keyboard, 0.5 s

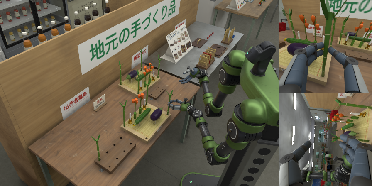R 361 1064 1480, -85 3 -53, -8 98 18, 75, tips 0 -47 145, 12 45 147, -12 45 147. L 268 1217 1358, -93 6 37, 37 0 93, 10, tips 0 15 146, 12 -12 147, -12 -12 147. Base. Camera 1372, 2 64 77, 100 -3 0

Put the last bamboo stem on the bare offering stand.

L> d24 s13 q1 z14 thumb 0 5 0 index 0 -7 0 middle 0 -8 0
